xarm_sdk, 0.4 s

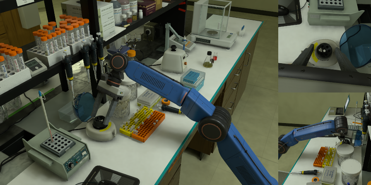R 1120 135 1000, 10 56 -82, 98 -19 0, 76. Camera 454 866 1772, 44 -71 -55, -86 -52 -1
arm.set_servo_cartesian([1119.5, 134.9, 1000.5, -179.7, -34.6, 79.1])
arm.set_gripper_position(508)

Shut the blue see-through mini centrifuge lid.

arm.set_servo_cartesian([1119.4, 133.2, 1032.3, -179.6, -36.9, 68.5])
